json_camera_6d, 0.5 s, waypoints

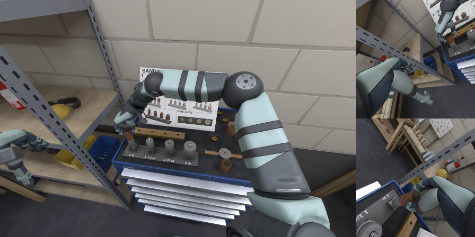R -204 55 545, 0 73 68, -100 1 -2, 23, tips 13 20 104, 20 55 105, 5 55 105, -8 36 47. L -318 95 301, 0 72 69, 39 64 -66, 81, tips 13 10 103, 18 -89 104, 3 -89 105, -11 -90 102. Base. Camera 548, 0 -73 -68
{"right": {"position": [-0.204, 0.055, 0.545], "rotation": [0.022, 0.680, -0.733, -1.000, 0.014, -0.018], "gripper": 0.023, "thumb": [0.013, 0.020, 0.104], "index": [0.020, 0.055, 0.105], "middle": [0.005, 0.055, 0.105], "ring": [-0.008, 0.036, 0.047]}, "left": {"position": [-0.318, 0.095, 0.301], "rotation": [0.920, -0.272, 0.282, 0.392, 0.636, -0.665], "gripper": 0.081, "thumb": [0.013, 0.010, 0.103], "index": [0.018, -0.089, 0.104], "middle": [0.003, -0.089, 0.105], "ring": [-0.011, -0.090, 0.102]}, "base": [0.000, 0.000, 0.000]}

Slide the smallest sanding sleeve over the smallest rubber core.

{"right": {"position": [-0.204, 0.085, 0.572], "rotation": [0.022, 0.680, -0.733, -1.000, 0.013, -0.018], "gripper": 0.008, "thumb": [0.013, 0.032, 0.102], "index": [0.019, 0.048, 0.103], "middle": [0.005, 0.050, 0.104], "ring": [-0.008, 0.036, 0.047]}, "left": {"position": [-0.318, 0.095, 0.301], "rotation": [0.920, -0.272, 0.283, 0.392, 0.636, -0.664], "gripper": 0.081, "thumb": [0.013, 0.010, 0.103], "index": [0.018, -0.089, 0.104], "middle": [0.003, -0.089, 0.105], "ring": [-0.011, -0.090, 0.102]}, "base": [0.000, 0.000, 0.000]}
